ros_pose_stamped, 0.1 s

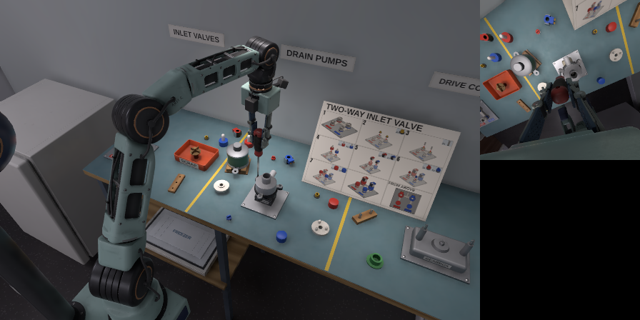R 555 -98 245, 1 1 -100, -21 -98 -1, 31. Base. Camera -159 -410 868, 65 35 -68, 46 -89 -2
pose: {position: {x: 0.5549, y: -0.0975, z: 0.2445}, orientation: {x: -0.994, y: 0.106, z: -0.006, w: 0.005}}
gripper: {position: 0.0307}
base: {forward: 0.0000, left: 0.0000, turn_left: 0.000}

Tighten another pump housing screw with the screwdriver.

pose: {position: {x: 0.5556, y: -0.0966, z: 0.2502}, orientation: {x: -0.999, y: 0.047, z: -0.005, w: 0.005}}
gripper: {position: 0.0001}
base: {forward: -0.0001, left: 0.0000, turn_left: 0.000}
